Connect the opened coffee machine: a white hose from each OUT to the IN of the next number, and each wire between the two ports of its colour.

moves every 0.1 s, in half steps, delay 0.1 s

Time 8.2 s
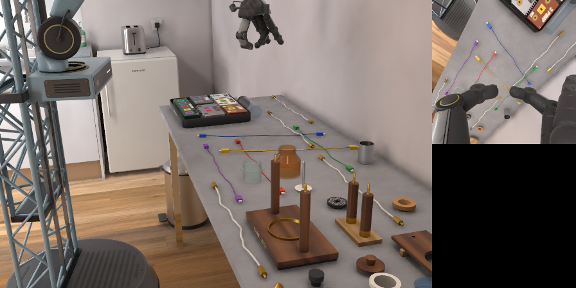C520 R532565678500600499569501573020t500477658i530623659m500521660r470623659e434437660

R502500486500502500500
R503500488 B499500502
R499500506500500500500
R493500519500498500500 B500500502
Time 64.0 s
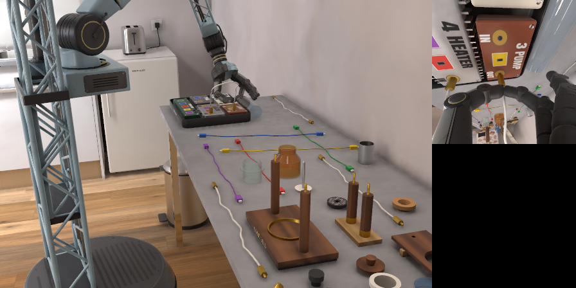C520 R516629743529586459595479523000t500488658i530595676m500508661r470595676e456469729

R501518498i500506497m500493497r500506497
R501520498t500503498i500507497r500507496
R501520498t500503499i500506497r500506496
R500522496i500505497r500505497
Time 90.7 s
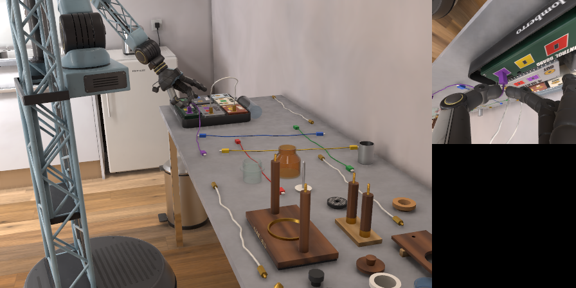C520 R468631741559580486541486590010t500482658i530619661m500515660r470620661e353487762

hold
hold
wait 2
R491494505
R472486513
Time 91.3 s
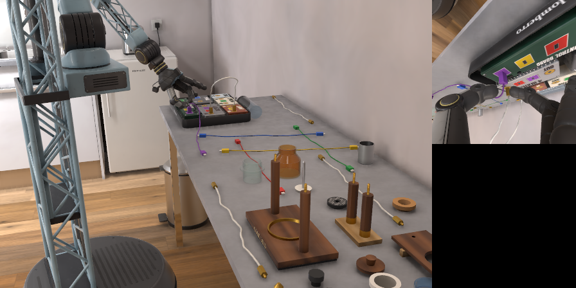C520 R468631741559580486541486590019t500477658i530625657m500520660r470625657e353487762

R463470518501500503500
R466454515500500504500
R475444510501500507500e547392438
R484440506500500509500e555394431
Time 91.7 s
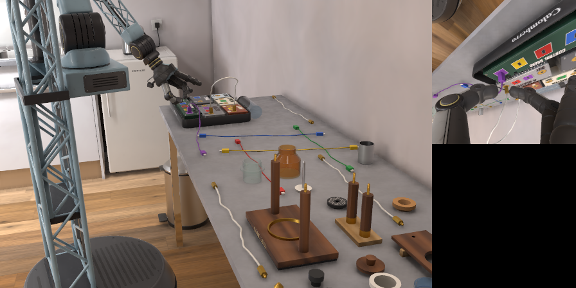C520 R462625744558581486541486590020t500477658i530625657m500520660r470625657e355474755

R490436502500500509500e560398425
R498434499502500510500e564402417
R500432500501498512500e559408413
R500428500501498512500e555416409
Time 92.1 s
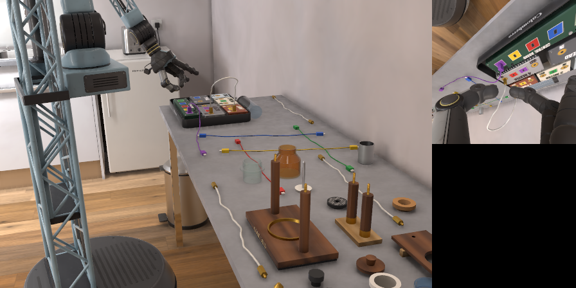C520 R459612745553584488541487590020t500477658i530625657m500520660r470625657e366453739

R499424502501500512500e549422402
R498422499501500512500e541430400
R498418499501500512500e532438396
R497412501501500512500e525444392
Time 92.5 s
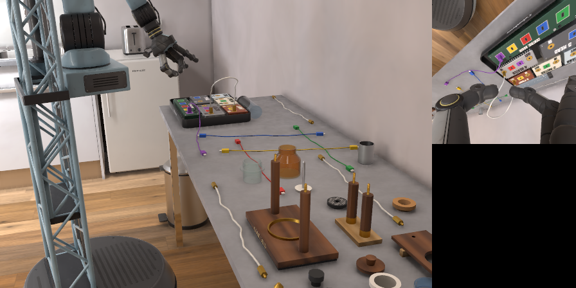C520 R459597745546588489541490590020t500477658i530625657m500520660r470625657e376437719

R496410503500500513500e521452395
R499424502501500512500e519464414
R500448500500500509500
R500474500
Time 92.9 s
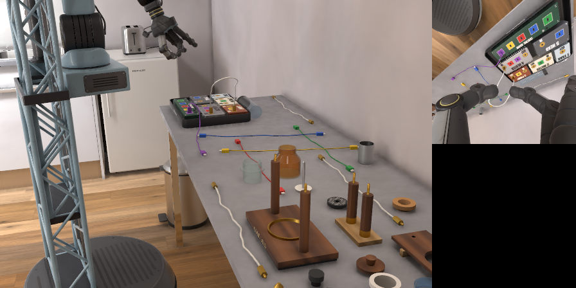C520 R458579745538592491542492591020t500477658i530625657m500520660r470625657e381426698

hold
hold
hold
R519504489501508503500
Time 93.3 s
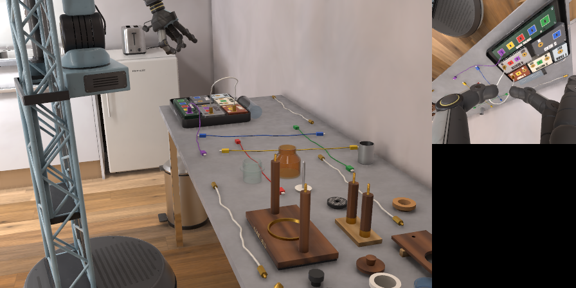C520 R458576745536593490542493591020t500477658i530625657m500520660r470625657e383425694

R535508477503518504500
R555514464505528507500e520508527
R565516458507534508500e528510533
R580518445508542511500e537516544
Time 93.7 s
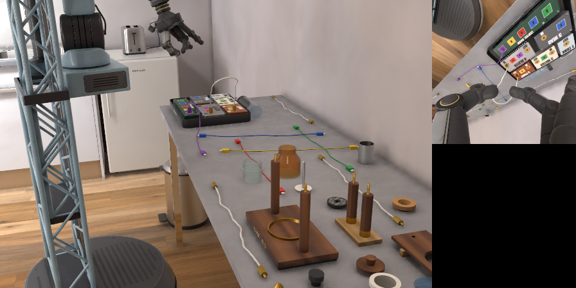C520 R464577741532594488552493585020t500477658i530625657m500520660r470625657e385426697

R598522434510550511500e542526560
R610526424513558511500e550536577
R615526422515560510500e562544583
R608526423516558508500e569548582
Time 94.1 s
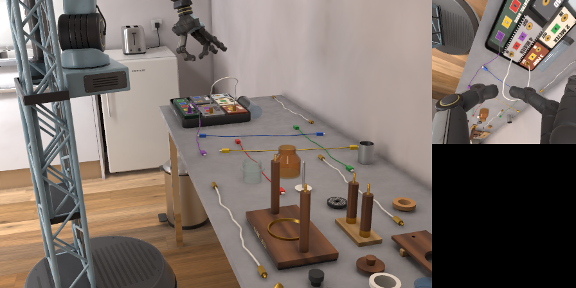C520 R482582728520597486578493562020t500477658i530625657m500520660r470625657e394431709

R596524433513550504500e568550572
R583522442513544502500e566550561
R577522446513542502500e574542540
R578524444513542500500e584536518
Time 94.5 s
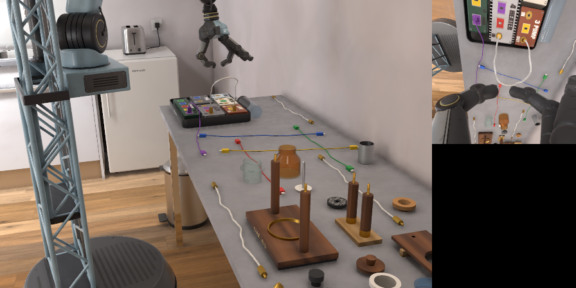C520 R502587714511599490596493528020t500477658i530625657m500520660r470625657e409441724

R581528446513544500500e591532504
R580532445514544498500e597534497
R585536443515548496500e599536492
R589538438515550496500e602542487
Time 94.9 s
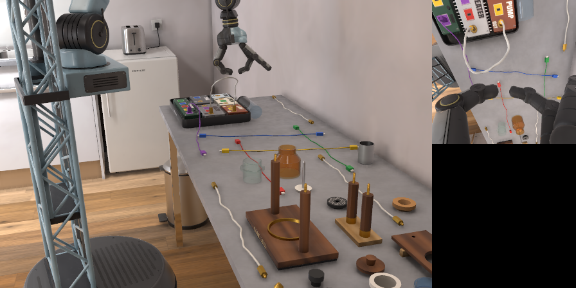C520 R518593703508600496600492496020t500477658i530625657m500520660r470625657e427449727

R596542433516554494500e606548482
R602546431517558493500e606552478
R608550427519562489500e606556473
R610550426518564486500
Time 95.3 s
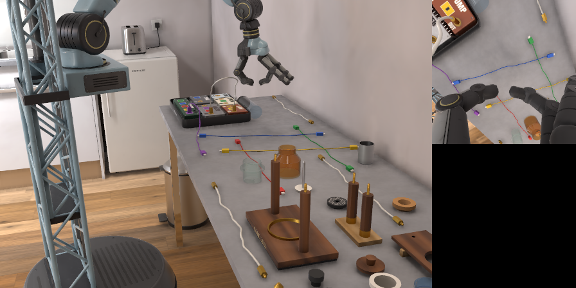C520 R538602690510599503590492458020t500477658i530625657m500520660r470625657e449459724

R611550425514564485500
R610550426512564484500e584564472
R610550428511564481500e577570477
R611550429509564480500e571574481
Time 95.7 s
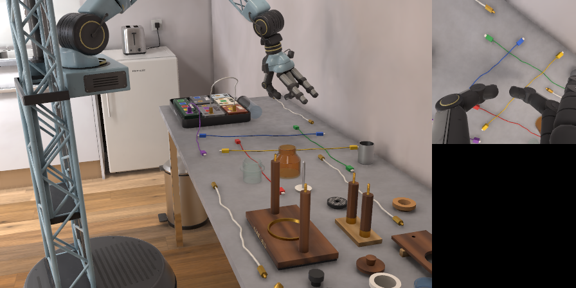C520 R561613674521598506561492421020t500477658i530625657m500520660r470625657e469473718

R612550432506562478500e565580485
R613552434504562478500e561586489
R612552438501560479500e555596497
R611548440499560479500e550606502
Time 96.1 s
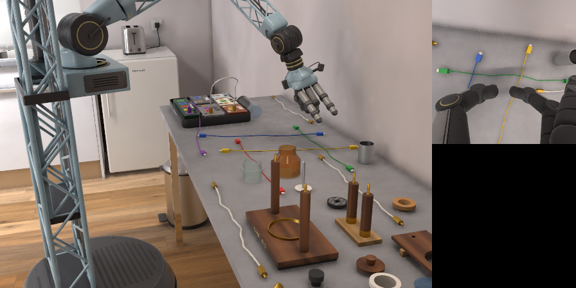C520 R584623659534594498519491402020t500477658i530625657m500520660r470625657e484490715

R604546445499554479500e541612506
R596540453498550481500
R575532463496540485500
R556522476494528488500
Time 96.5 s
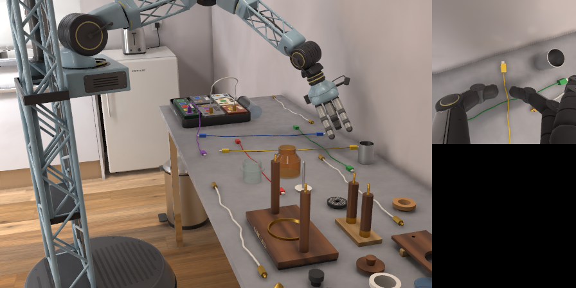C520 R605633646541589483479491403020t500477658i530625657m500520660r470625657e493514715

R536512486495516491500
R520504494496510494500
R510502498
R504500502499502497500
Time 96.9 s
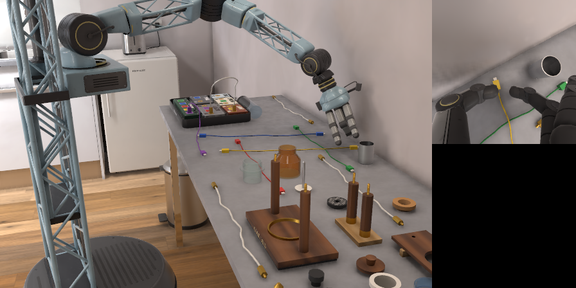C520 R614637642542587474464490407020t500477658i530625657m500520660r470625657e496526715

hold
hold
R497502501
R489518508
